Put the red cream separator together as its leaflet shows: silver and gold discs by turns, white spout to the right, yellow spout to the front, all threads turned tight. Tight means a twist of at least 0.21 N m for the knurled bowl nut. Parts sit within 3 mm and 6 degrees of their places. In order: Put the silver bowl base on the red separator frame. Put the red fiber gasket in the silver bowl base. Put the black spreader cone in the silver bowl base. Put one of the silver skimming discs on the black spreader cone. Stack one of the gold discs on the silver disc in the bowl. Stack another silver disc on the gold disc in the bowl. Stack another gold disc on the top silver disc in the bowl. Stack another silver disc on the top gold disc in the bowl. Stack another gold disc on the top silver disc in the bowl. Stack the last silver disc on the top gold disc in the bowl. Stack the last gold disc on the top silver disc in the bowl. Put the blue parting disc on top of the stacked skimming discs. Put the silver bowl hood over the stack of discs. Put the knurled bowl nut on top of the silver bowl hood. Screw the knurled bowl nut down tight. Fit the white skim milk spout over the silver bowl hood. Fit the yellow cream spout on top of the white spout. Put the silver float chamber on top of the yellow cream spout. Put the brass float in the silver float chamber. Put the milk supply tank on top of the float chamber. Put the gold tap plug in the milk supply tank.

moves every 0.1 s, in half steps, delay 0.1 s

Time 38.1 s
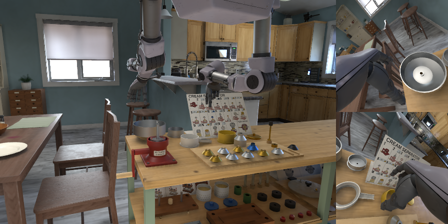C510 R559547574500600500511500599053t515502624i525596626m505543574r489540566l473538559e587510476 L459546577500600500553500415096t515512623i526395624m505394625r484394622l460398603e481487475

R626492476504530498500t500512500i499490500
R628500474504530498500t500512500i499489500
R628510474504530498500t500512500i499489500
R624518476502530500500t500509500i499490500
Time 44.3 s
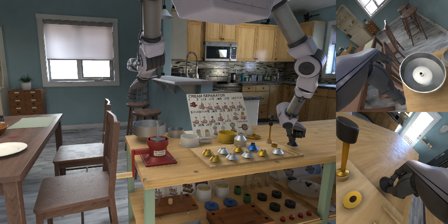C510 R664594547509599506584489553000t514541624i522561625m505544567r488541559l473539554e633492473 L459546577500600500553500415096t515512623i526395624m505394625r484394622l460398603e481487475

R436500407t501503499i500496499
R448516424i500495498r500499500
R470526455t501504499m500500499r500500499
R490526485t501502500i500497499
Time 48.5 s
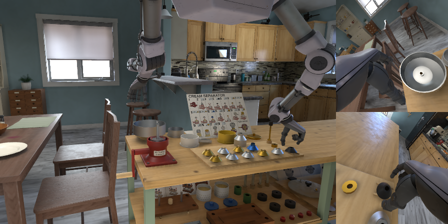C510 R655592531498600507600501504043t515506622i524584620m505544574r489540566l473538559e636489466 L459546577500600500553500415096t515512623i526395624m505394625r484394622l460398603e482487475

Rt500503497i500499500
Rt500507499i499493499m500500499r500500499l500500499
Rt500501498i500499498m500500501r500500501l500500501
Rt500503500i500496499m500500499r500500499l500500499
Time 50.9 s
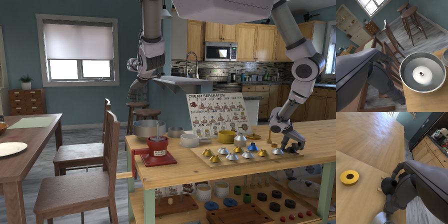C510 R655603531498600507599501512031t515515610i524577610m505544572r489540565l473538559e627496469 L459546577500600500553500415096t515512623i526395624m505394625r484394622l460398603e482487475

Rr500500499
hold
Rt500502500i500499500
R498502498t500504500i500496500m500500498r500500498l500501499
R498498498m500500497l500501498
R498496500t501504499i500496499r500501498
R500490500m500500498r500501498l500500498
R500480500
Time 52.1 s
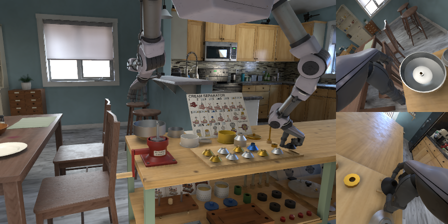C510 R653596532498600507599501513029t515517608i524576610m505544568r488541560l473538555e631493466 L459546577500600500553500415096t515512623i526395624m505394625r484394622l460398603e481487475

R394446558504480501500
R388452558504480501500
R387452561504478501500
R385454563504478503500
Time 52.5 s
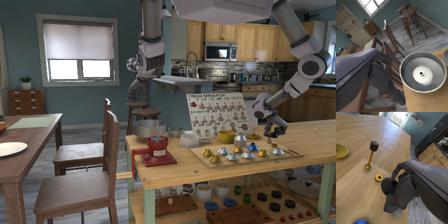C510 R633585543497600509597501526028t515517608i524576610m505544568r488541560l473538555e629494465 L459546577500600500553500415096t515512623i526395624m505394625r484394622l460398603e481487475

R385454561504478503500
R387454561502478504500
R387456561502478502500
R387454563504478503500
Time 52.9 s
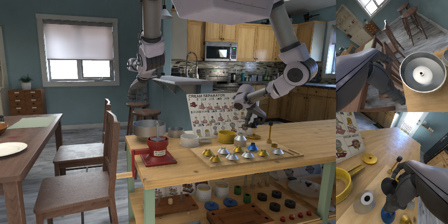C510 R609576556493599511591502541028t515517608i524576610m505544568r488541560l473538555e618501468 L459546577500600500553500415096t515512623i526395624m505394625r484394622l460398603e482487475

R387454561504478503500
R389454560504478503500
R389456560502480504500
R387454561502480504500
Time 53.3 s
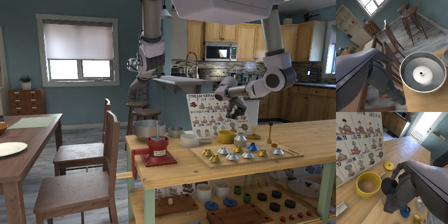C510 R586566569490599512584502554028t515517608i524576610m505544568r488541560l473538555e601507474 L459546577500600500553500415096t515512623i526395624m505394625r484394622l460398603e482487475

R389456560502478504500
R389456560504478503500
R392460558504480503500
R409470548502484504500
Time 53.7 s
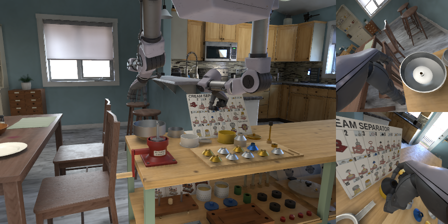C510 R563557581486598512575503566028t515517608i524576610m505544568r488541560l473538555e582510483 L459546577500600500553500415096t515512623i526395624m505394625r484394622l460398603e482487475

R436482534502488502500
R468494518500492502500
hold
hold
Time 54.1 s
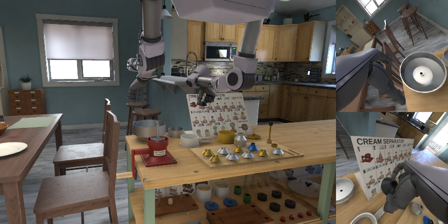C510 R549552589483598512568503573028t515517608i524576610m505544568r488541560l473538555e571508489 L459546577500600500553500415096t515512623i526395624m505394625r484394622l460398603e482487475

hold
hold
hold
B497502504
B490506513
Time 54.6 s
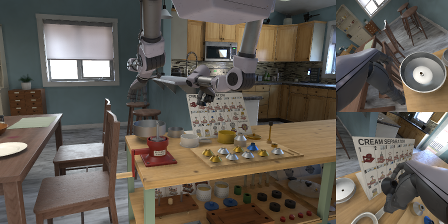C510 R549553589483598512568503573028t515517608i524576610m505544568r488541560l473538555e572508489 L459546577500600500553500415096t515512623i526395624m505394625r484394622l460398603e482487475

B480512528
B470517542
B460522556
B453526565
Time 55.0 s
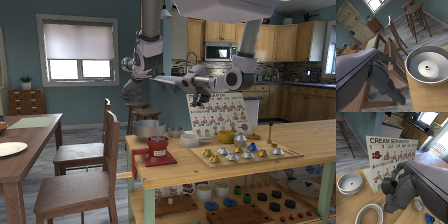C510 R538552582482598510562503578028t515517608i524576610m505544568r488541560l473538555e568508483 L450546563500600500559500419096t515512623i526395624m505394625r484394622l460398603e479487463

B447528572
B443530577
B444529577
B447528573
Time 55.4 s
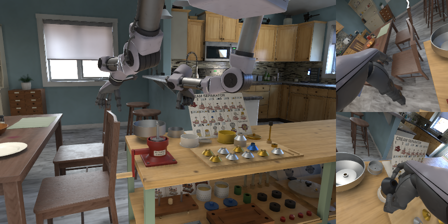C510 R512553554480598506546503589028t515517608i524576610m505544568r488541560l473538555e561508465 L429546519500600500574500433096t515512623i526395624m505394625r484394622l460398603e478487426

B450526569
B457523560
B467519547
B477514533
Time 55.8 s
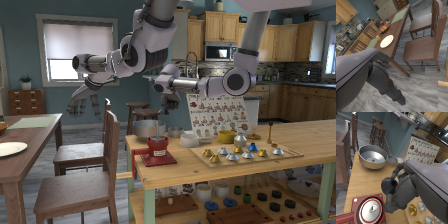C510 R492553523480598502527503596028t515517608i524576610m505544568r488541560l473538555e557508445 L418546472500600500586499448096t515512623i526395624m505394625r484394622l460398603e484487392

B487508518
hold
hold
hold
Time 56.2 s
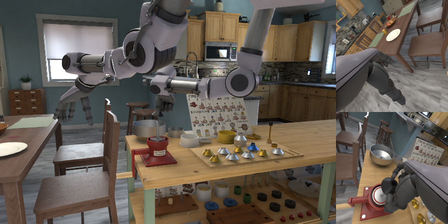C510 R487553513479598501521503598028t515517608i524576610m505544568r488541560l473538555e557508439 L416546457500600500589500454096t515512623i526395624m505394625r484394622l460398603e487487380

hold
hold
hold
R498504502
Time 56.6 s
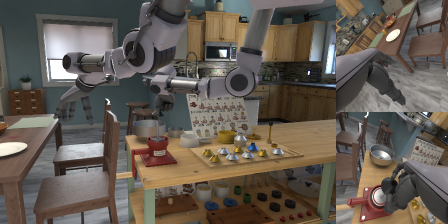C510 R487553513479598501521503598028t515517608i524576610m505544568r488541560l473538555e557508439 L416546458500600500589500454096t515512623i526395624m505394625r484394622l460398603e487487381

R497510504
R497524504
R498540502
R500548500
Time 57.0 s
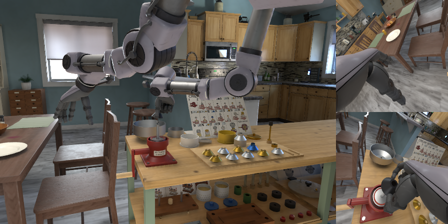C510 R486556514479598501521503598028t515517608i524576610m505544568r488541560l473538555e557508440 L416546458500600500589500454096t515512623i526395624m505394625r484394622l460398603e487487381

R502548500
R500548500
R500548500
R500548500
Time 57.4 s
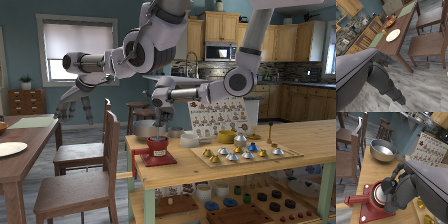C510 R486566514479598501521503598028t515517608i524576610m505544568r488541560l473538555e556508440 L416546458500600500589500454096t515512623i526395624m505394625r484394622l460398603e487487381

R500548500
R500546500
R500542500t501504500i500495498
R500526500t500501500i500498500
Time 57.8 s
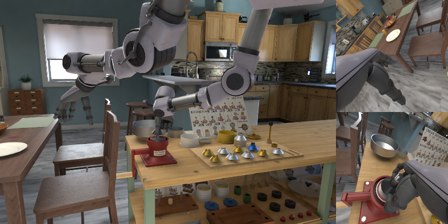C510 R486576514479598501521503598028t515517608i524576610m505544568r488541560l473538555e555508441 L416546458500600500589500454096t515512623i526395624m505394625r484394622l460398603e487487381

R500510500t500499500i500501500
hold
Rt500499500i500501500
Rt500499500i500501501
